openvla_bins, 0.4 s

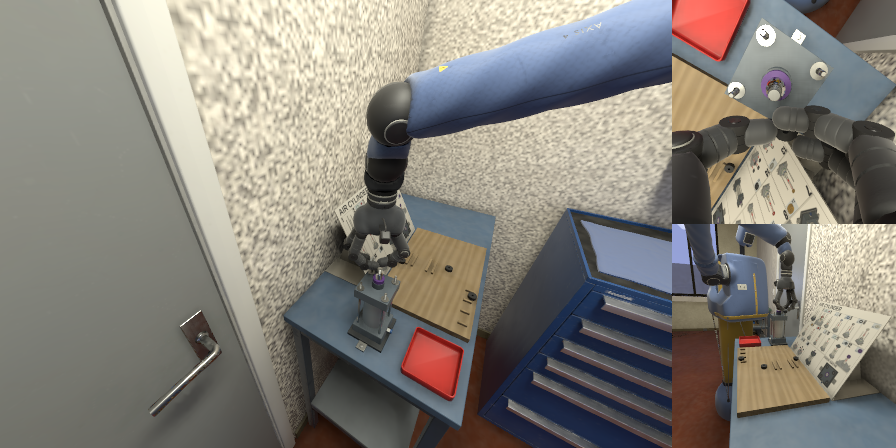R 94 101 599, 1 83 56, -100 -4 6, 5, tips 0 -18 160, 15 0 157, -15 19 161. Base. Camera 619, 0 -83 -56

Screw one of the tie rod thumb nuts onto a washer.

128 135 132 128 128 128 0 128 139 121 128 120 122 128 120 122 128 128 128
